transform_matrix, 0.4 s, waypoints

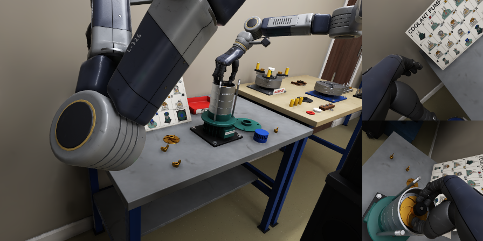R 523 -133 238, 0 -1 -100, -6 100 -1, 29, tips 16 25 124, 24 69 126, 6 69 125, -10 42 59, -22 40 53. L 382 328 337, 0 0 -100, -100 0 0, 96, tips 15 12 123, 21 -106 124, 4 -106 125, -13 -107 122, -28 -104 102. Base. Camera -222 424 491, 80 -40 -43, -41 -91 8
right matrix: -0.998 -0.062 -0.001 0.523 -0.062 0.998 -0.007 -0.133 0.001 -0.007 -1.000 0.238; gripper: 0.029; thumb: 0.016 0.025 0.124; index: 0.024 0.069 0.126; middle: 0.006 0.069 0.125; ring: -0.010 0.042 0.059; little: -0.022 0.040 0.053
left matrix: -0.003 -1.000 0.003 0.382 -1.000 0.003 -0.001 0.328 0.001 -0.003 -1.000 0.337; gripper: 0.096; thumb: 0.015 0.012 0.123; index: 0.021 -0.106 0.124; middle: 0.004 -0.106 0.125; ring: -0.013 -0.107 0.122; little: -0.028 -0.104 0.102
base: 0.000 0.000 0.000

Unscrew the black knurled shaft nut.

right matrix: -0.842 0.539 -0.003 0.521 0.539 0.842 -0.006 -0.131 -0.001 -0.007 -1.000 0.239; thumb: 0.015 0.025 0.124; middle: 0.006 0.068 0.125; ring: -0.010 0.039 0.064; little: -0.021 0.039 0.060
left matrix: -0.003 -1.000 0.004 0.383 -1.000 0.003 -0.001 0.329 0.001 -0.004 -1.000 0.336
